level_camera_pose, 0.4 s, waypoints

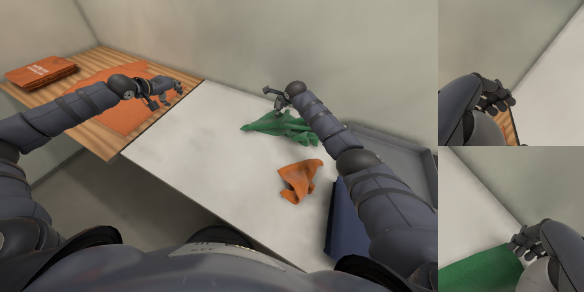R 298 511 590, 1 100 3, 27 -3 96, 60, tips 15 9 125, 21 84 126, 4 84 126, -13 84 122, -27 86 109. L -194 393 537, 8 91 42, -65 36 -67, 55, tips 15 -12 124, 21 -81 125, 4 -82 125, -13 -82 121, -27 -84 110. Base. Head 6 54. Camera 564, 0 81 58, 100 0 0
R574628397501600503527497596060t500500500i500500500m500500500r500500500l500500500 L451598384508591542435536433055t500500500i500500500m500500500r500500500l500500500 B500500500 E500500

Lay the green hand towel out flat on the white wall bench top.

R575636402503600504540495591059t500501500i500499500r500499500
